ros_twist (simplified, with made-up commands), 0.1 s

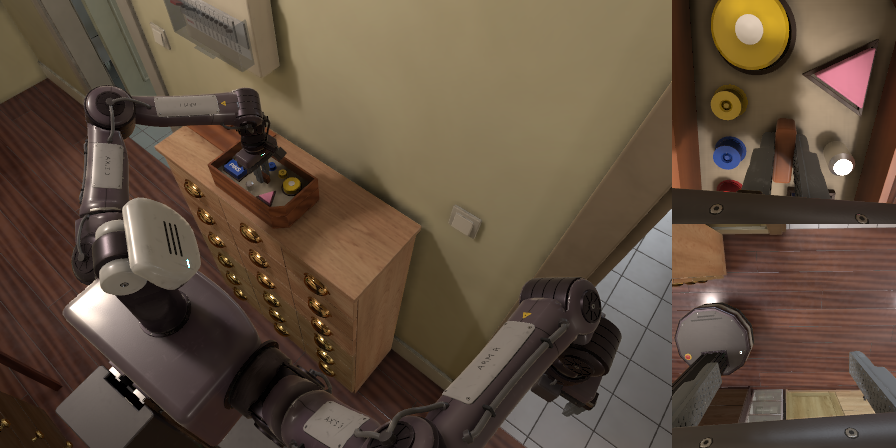R 349 -528 279, 0 0 -100, 0 -100 0, 110. L 541 296 79, 0 0 -100, -100 7 0, 15. Base. Camera -11 -400 1087, 44 35 -83, 59 -80 -2

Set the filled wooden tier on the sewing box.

right_twist: {linear: {x: 0.000, y: 0.000, z: 0.000}, angular: {x: 0.00, y: 0.00, z: 0.00}}
right_gripper: {position: 0.110}
left_twist: {linear: {x: -0.008, y: 0.001, z: -0.021}, angular: {x: 0.03, y: 0.02, z: -0.09}}
left_gripper: {position: 0.025}
cmd_vel: {linear: {x: 0.000, y: 0.000}, angular: {z: 0.00}}
